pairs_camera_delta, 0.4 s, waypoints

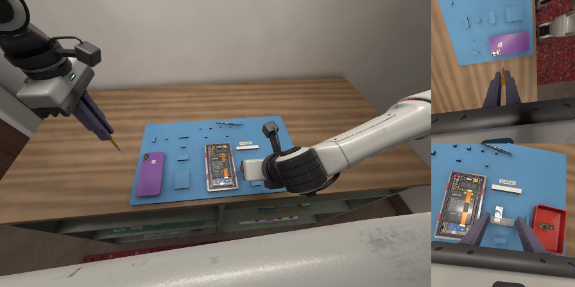R 123 75 520, -4 12 99, 100 -8 5, 65. L -275 -27 409, 0 58 81, 9 81 -58, 10. Base. Head -8 54. Camera 505, 0 -58 -81

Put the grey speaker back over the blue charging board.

R: position x=+0 y=+4 z=+5 rotation rx=+0.0 ry=-0.1 rz=-0.1 grip=-11 | L: position x=+0 y=+0 z=+0 grip=-10 | base forward=+0 left=+0 turn_left=+0.0 | head pan=-0.1 tilt=+0.0
